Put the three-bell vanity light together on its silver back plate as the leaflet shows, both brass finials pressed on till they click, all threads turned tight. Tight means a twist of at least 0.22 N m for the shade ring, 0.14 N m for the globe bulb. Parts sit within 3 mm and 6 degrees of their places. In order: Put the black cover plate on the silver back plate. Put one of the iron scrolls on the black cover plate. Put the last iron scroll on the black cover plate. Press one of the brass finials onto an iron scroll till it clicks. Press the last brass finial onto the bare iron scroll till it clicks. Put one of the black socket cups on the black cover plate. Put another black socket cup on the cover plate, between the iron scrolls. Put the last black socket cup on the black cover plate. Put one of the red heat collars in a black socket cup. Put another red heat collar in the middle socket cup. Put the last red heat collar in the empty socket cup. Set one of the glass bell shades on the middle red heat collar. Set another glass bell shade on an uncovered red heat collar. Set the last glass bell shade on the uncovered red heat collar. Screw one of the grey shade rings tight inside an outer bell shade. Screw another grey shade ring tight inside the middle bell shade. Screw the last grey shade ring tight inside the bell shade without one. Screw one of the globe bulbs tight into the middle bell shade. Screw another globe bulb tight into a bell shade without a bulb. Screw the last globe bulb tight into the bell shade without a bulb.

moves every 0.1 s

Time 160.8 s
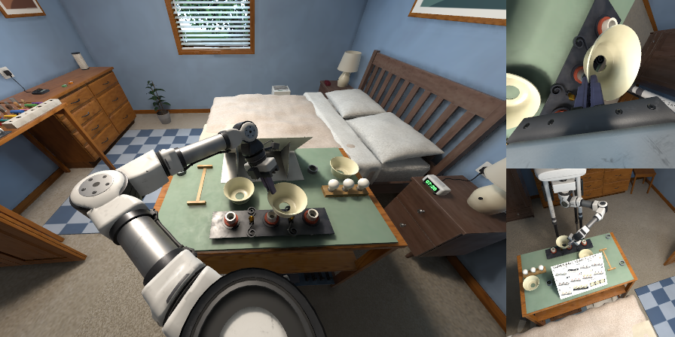C545 R517623337541585467566447446003e427572293 E500545

R470518497
R485513498
hold
R499500500
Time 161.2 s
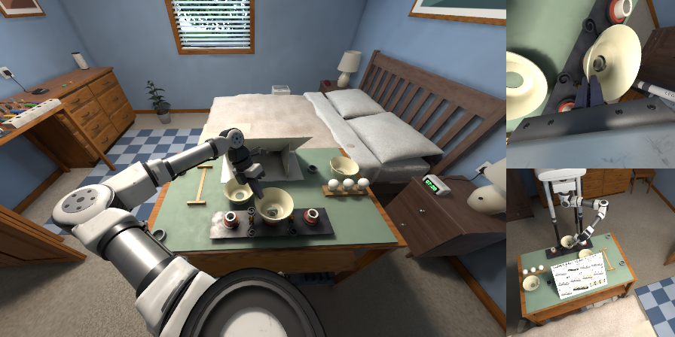C545 R506628335541585466565447446003e423575288 E500545

hold
hold
R500500499500500498500
R499501498
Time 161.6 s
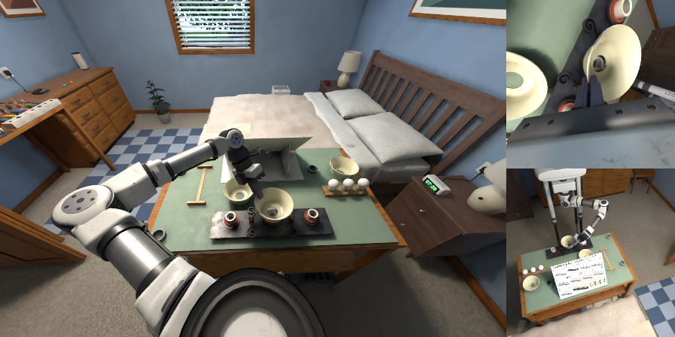C545 R506629335542584466565446446003e423575288 E500545

R499502497501500497500
R499502497
R499503498
R499504499
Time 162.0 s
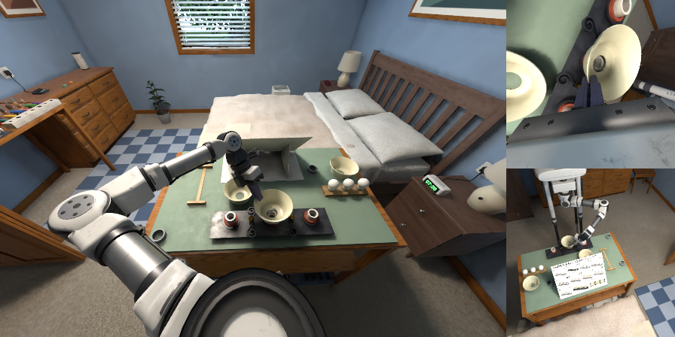C545 R506630334544584467564446446003e422576286 E500545

R500505500
R500505500
R500505500
R500505500
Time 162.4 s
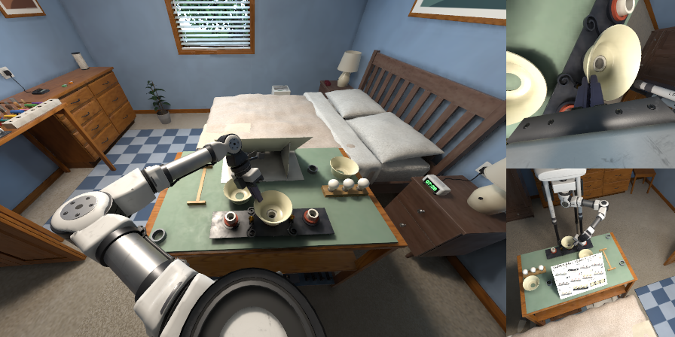C545 R506632334544584467564445446003e422578286 E500545

R500505500500500499500
R500505500
R500505500
R500505500
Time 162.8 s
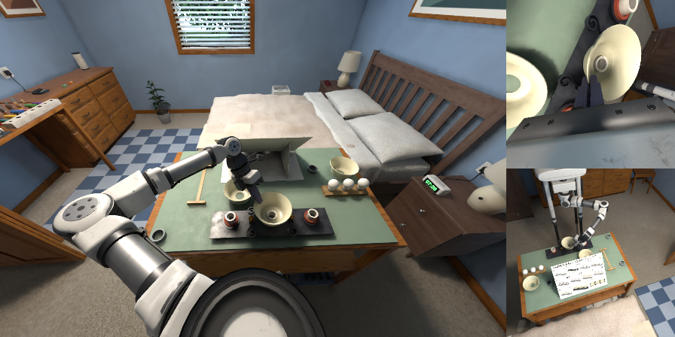C545 R506634334544584467564445446003e422579286 E500545

R500505500
R500505500
R500505500
R500505500
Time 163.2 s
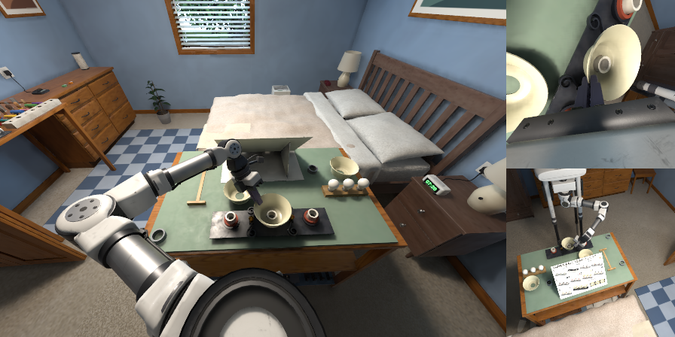C545 R506637334544584467564445446003e422580286 E500545

hold
hold
hold
R500501499500500501540
R500501499500500501540
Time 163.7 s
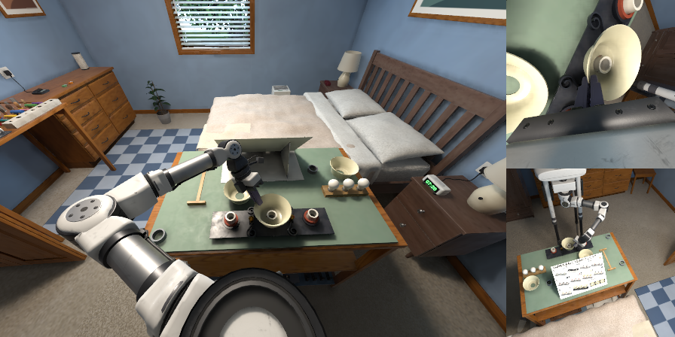C545 R506637334544584467564445446003e422581286 E500545

R500501499500500500540
R500501500500500500540
R500500500500500500533
hold
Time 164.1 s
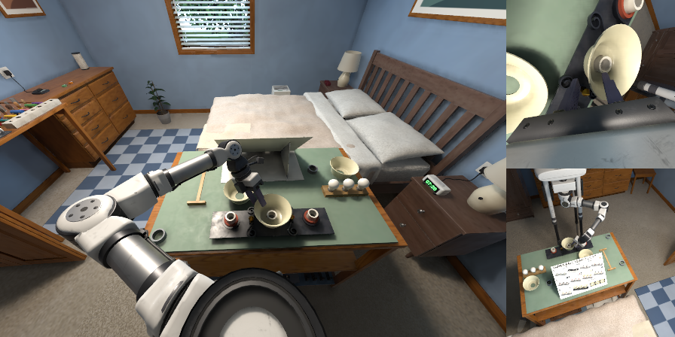C545 R506637334544584467564445446045e422580286 E500545

hold
hold
R498498501
R490487507500498500500
R479476515500494500500
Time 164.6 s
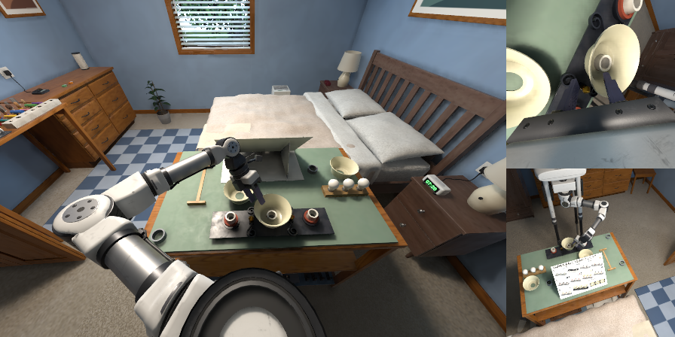C545 R503634336545584468565445447045e421580285 E500545

R463477523500484500500
R450487529499474501500
R443496532499466501500
R442502532499463501500
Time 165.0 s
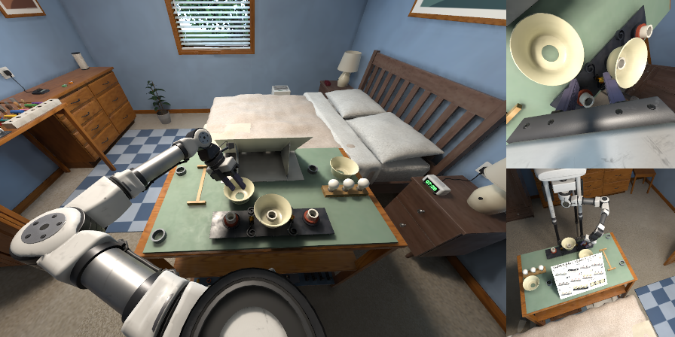C545 R483629347553584486580446475045e417576275 E500545

R444513531499463501500
R449523528499466501500
R465530519499475500500
R481530510500484500500
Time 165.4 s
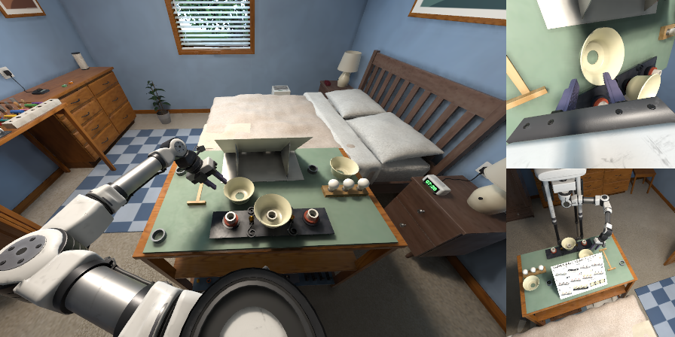C545 R465638357554584507583446511045e414578266 E500545

R494520504500493500500
hold
hold
hold
hold
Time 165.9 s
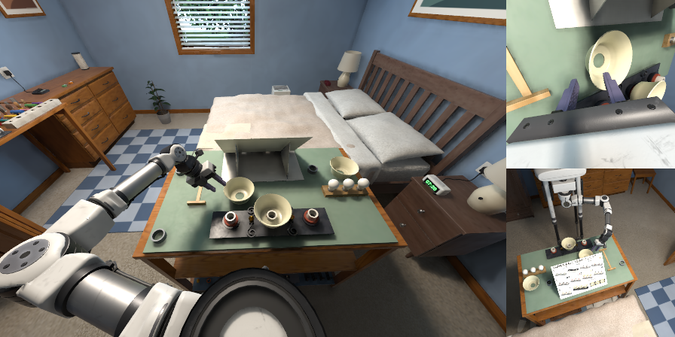C545 R464642357553584509583446515045e414580265 E500545

hold
R501500500
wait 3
R503505499
R507511498500499501500
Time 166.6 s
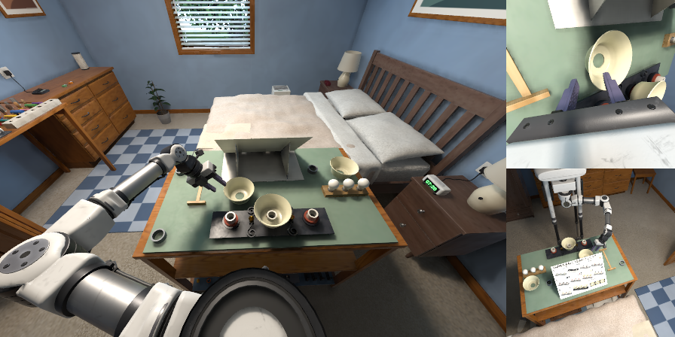C545 R465642357553584509583446514045e414581265 E500545

R512519499
R513522502
R511518502
R506510501
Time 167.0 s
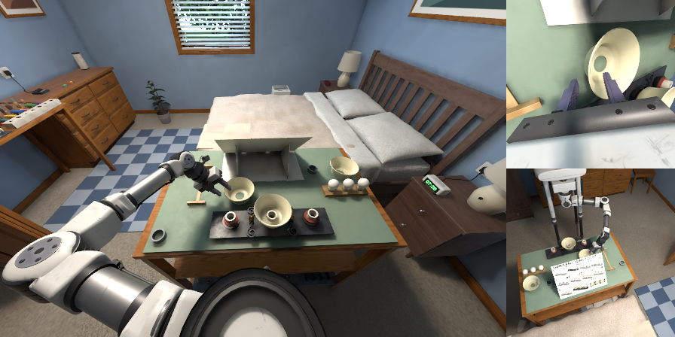C545 R469650358553585509583447515045e414584267 E500545

R502503500
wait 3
R500500500500500500460
R500500500500500500460
R500500500500500500460
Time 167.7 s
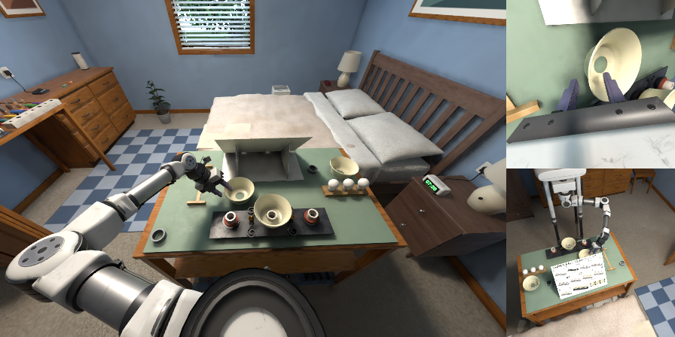C545 R470651358553585510583447515045e414584268 E500545

hold
hold
R500500500500500500464
hold
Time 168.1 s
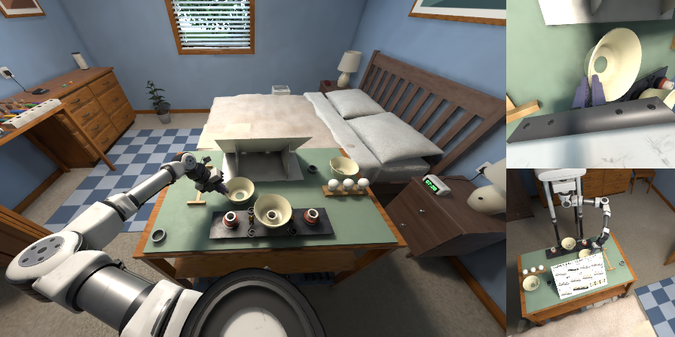C545 R470651358553584510583446515003e414584268 E500545

hold
hold
hold
R500498500500501500500
R500481499500503500500
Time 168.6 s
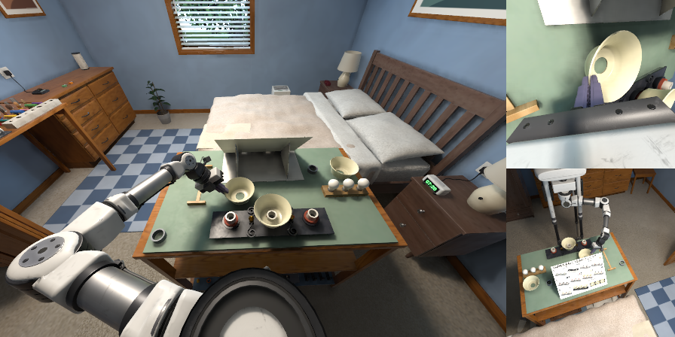C545 R470650358553584509583446515002e414584268 E500545

R503461499501506500500
R509444497501509500500
R517438494500512500500
R528440492500514499500
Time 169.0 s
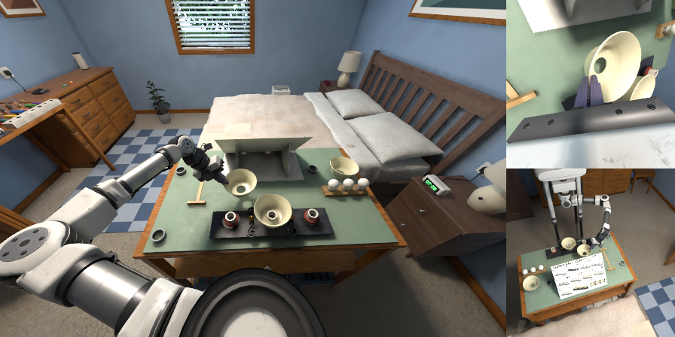C545 R473631356553585504585447505002e415574269 E500545

R538447489500516499500
R549459486500517499500
R556470484500518500500
R561481482499518499500
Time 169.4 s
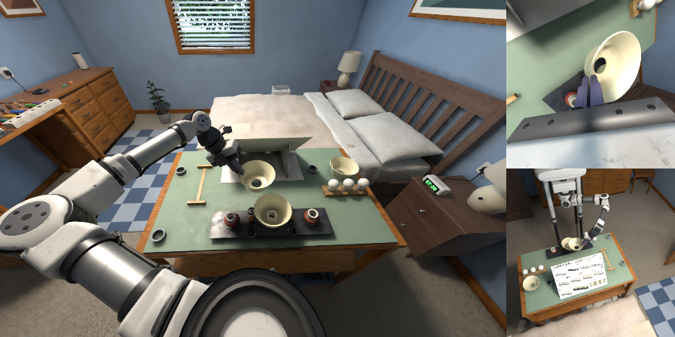C545 R492614351552585491583447485002e419566278 E500545

R563489482499518499500
R564496482500518499500
R564501482500518499500
R563507483500517499500
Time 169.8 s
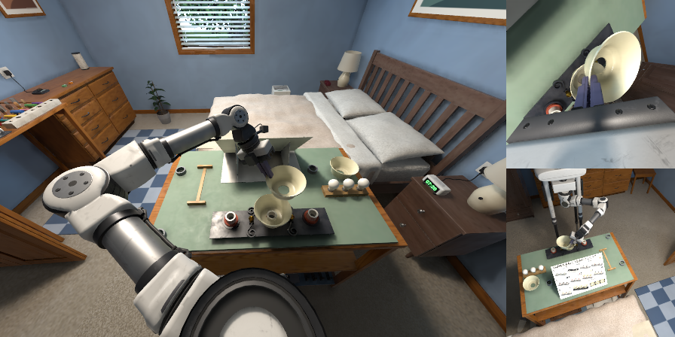C545 R518611344548585478577447464002e427564293 E500545

R562513483500516499500
R557523484500514499500
R549531486500512500500
R532534491500509500500
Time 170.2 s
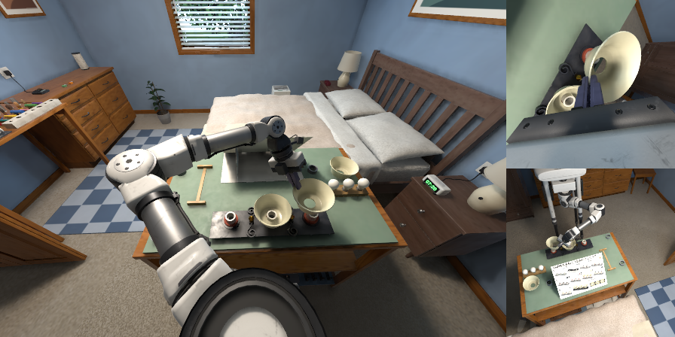C545 R541620338543585468568447449002e440568309 E500545

R515530496500506499500
R504518499
hold
hold
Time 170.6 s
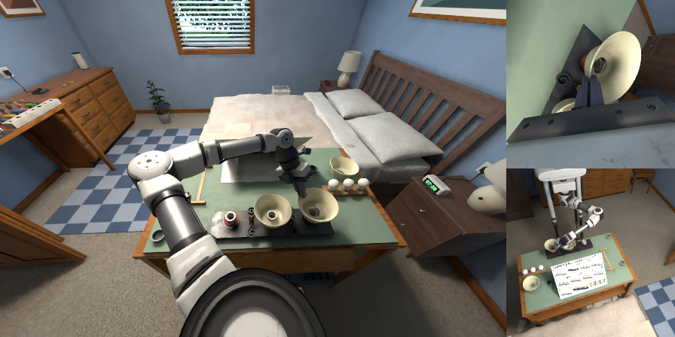C545 R545628337542584466565446446002e444573312 E500545

R499499500499500500500
hold
hold
R500500500
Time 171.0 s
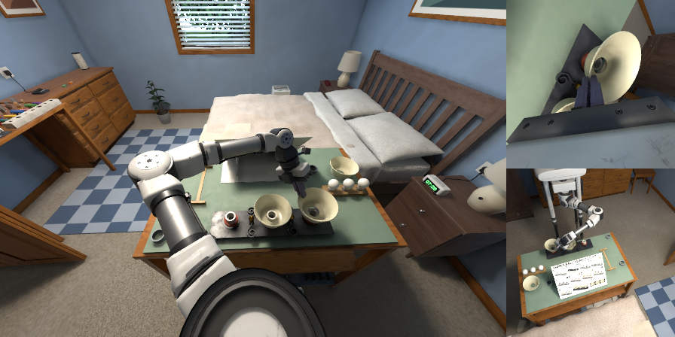C545 R545628337541584466565446446002e444572312 E500545

R501501502499500501500
R502502503498500502500
R502503502
R501504501
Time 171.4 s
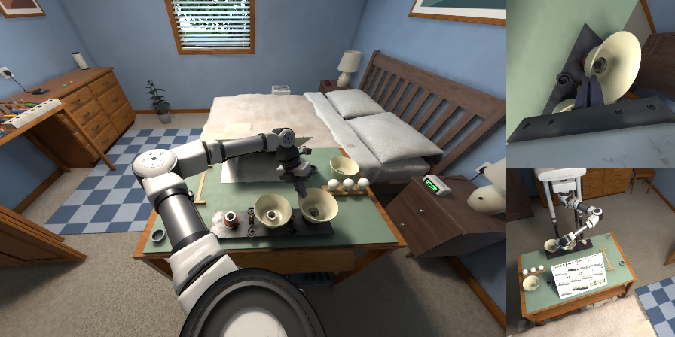C545 R546629338539585464566447447002e445572313 E500545

R500505500
R499505500
R500505500
R500505500
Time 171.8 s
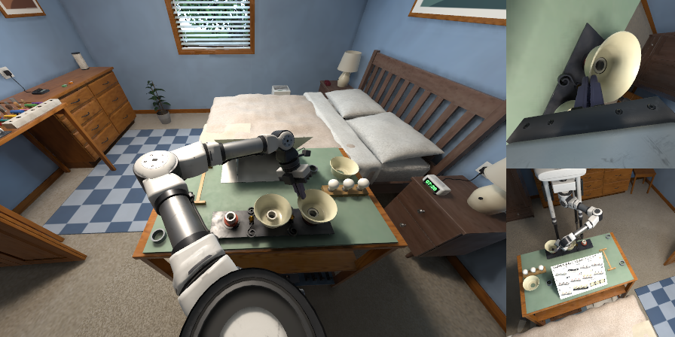C545 R546632338540585464566447447002e445573313 E500545

R500505500
R500505500
R500504500
R500504500
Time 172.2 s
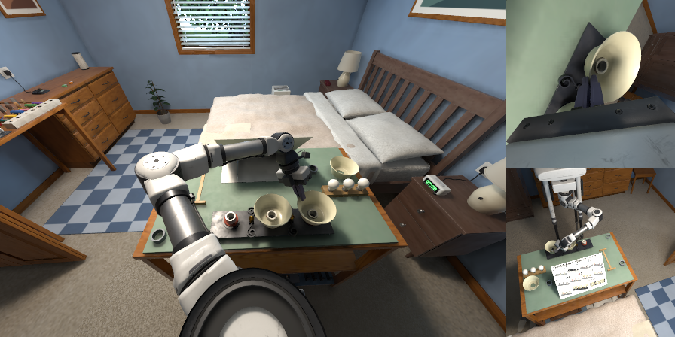C545 R546634338540585464566447447002e446575314 E500545

R500505500
R500505500
R500505500
R500504500
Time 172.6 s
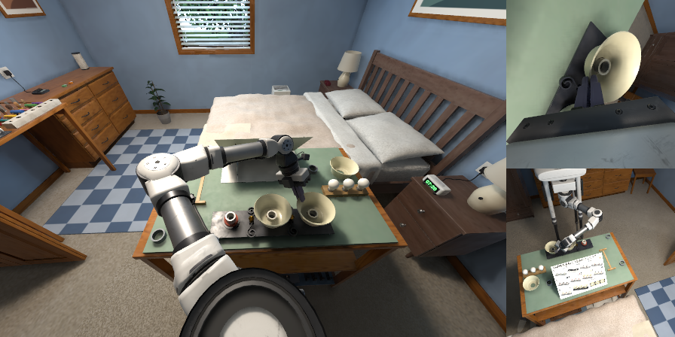C545 R546636338540585464566447447002e446576314 E500545

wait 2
R500500500
hold
R500500500500500500540
R500500499500500500540
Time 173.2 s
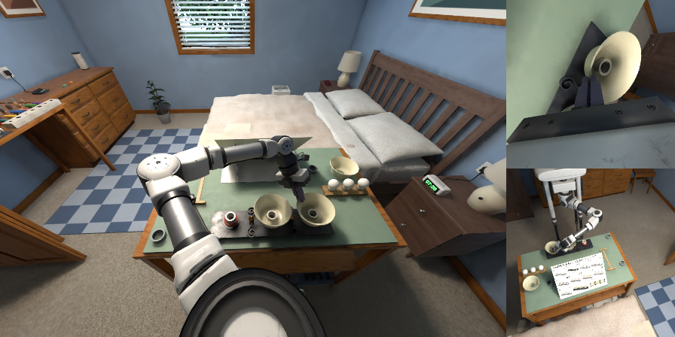C545 R546637338540585464566447447002e446576314 E500545

R500500499500500500540
R500500500500500500540
R500500500500500500540
R500500500500500500527
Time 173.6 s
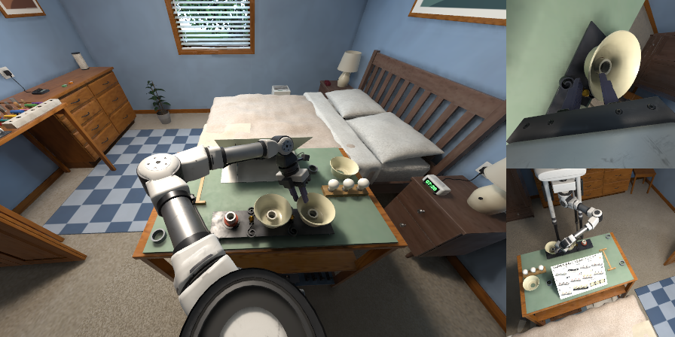C545 R546637338539585464566447447039e446576314 E500545

hold
hold
R499498501
R495486505
R492473508
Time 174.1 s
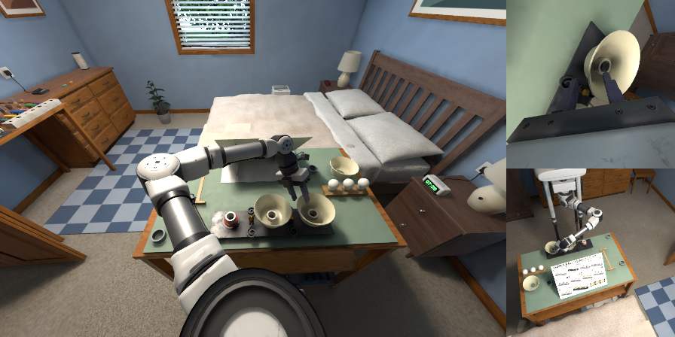C545 R545635339540585464566447447045e445575314 E500545

R493468506
R497472502
R499483501
hold
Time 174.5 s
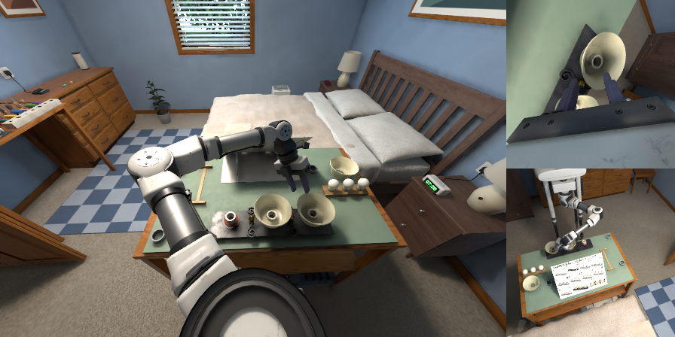C545 R543624340539585464566447447045e445570313 E500545

hold
R500500500
B500500501
B503497507
B507493514
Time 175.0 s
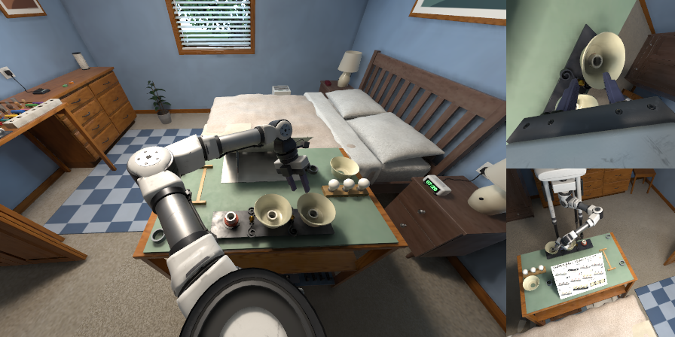C545 R543624340540585464566447447045e445570313 E500545

B508492516
B504496510
hold
hold
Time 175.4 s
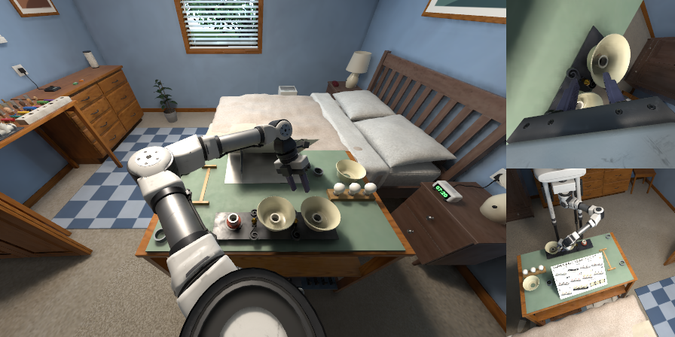C545 R543624340539585464566447447045e445570312 E500545

hold
hold
hold
hold
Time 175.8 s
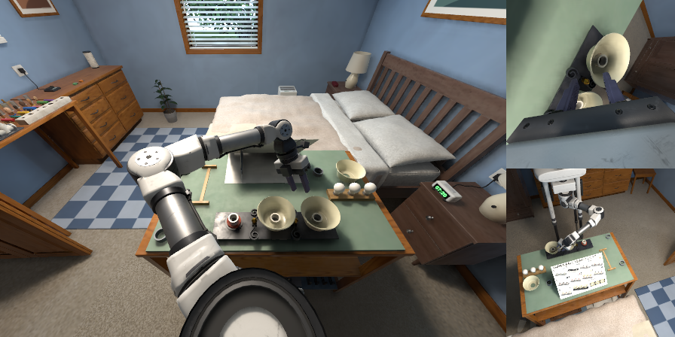C545 R543624340539585464566447447045e445570312 E500545

R514493510500495500500
R529487521500489500500
R544487532500483500500
R551492538501478500500
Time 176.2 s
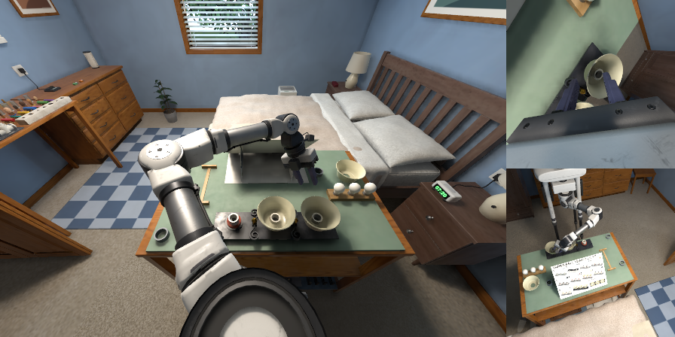C545 R553620348544585470572447456045e452567317 E500545

R556496541501474499500
R556498542501472499500
R556502543501471499500
R555506543502470500500
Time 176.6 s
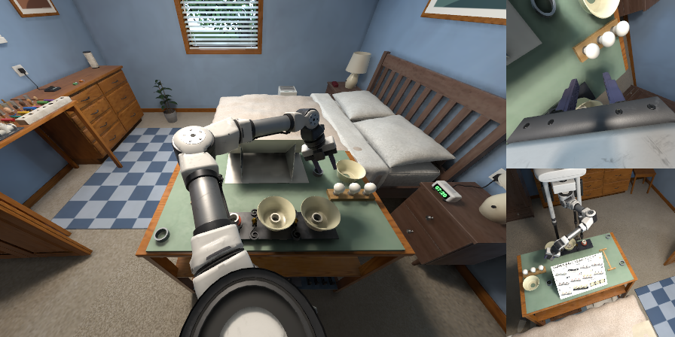C545 R575619365552585488583447485045e468563325 E500545

R553514542502471500500
R550522540502472499500
R541535534501474499500
R531544526501477500500
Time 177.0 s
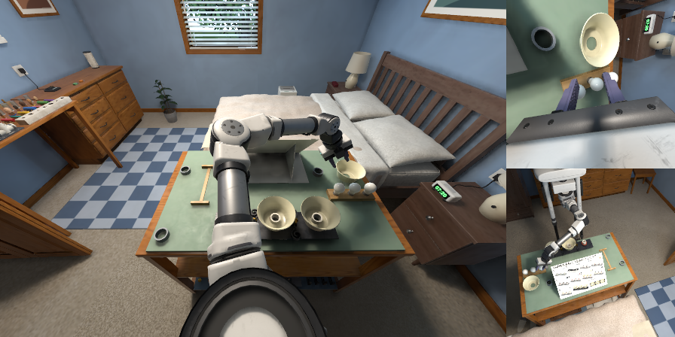C545 R595628381553584510583446517045e488562330 E500545

R517543516501484500500
R507534508501490500500
R500520503
hold
